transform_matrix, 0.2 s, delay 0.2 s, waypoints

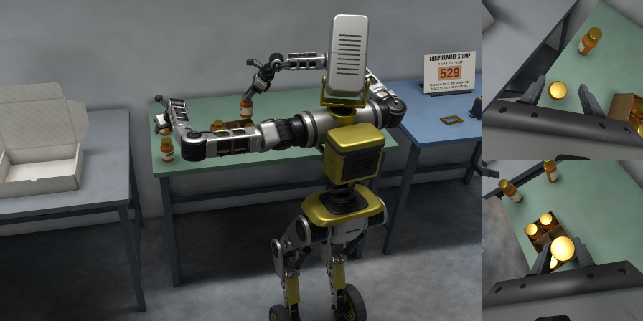R 517 170 212, 26 52 -81, 90 -44 1, 42. L 470 542 156, 60 14 -79, 23 -97 0, 64. Base. Camera -1128 790 1174, 75 -27 -60, -34 -94 1
right matrix: 0.350 0.900 0.260 0.517 0.732 -0.436 0.524 0.170 0.585 0.006 -0.811 0.212; gripper: 0.042
left matrix: 0.765 0.233 0.601 0.470 0.183 -0.973 0.143 0.542 0.618 0.001 -0.787 0.156; gripper: 0.064
base: 0.000 0.000 0.000

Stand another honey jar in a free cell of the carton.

right matrix: 0.350 0.900 0.261 0.521 0.731 -0.436 0.525 0.168 0.586 0.007 -0.810 0.172; gripper: 0.031
left matrix: 0.764 0.230 0.602 0.470 0.178 -0.973 0.144 0.542 0.619 -0.003 -0.785 0.111
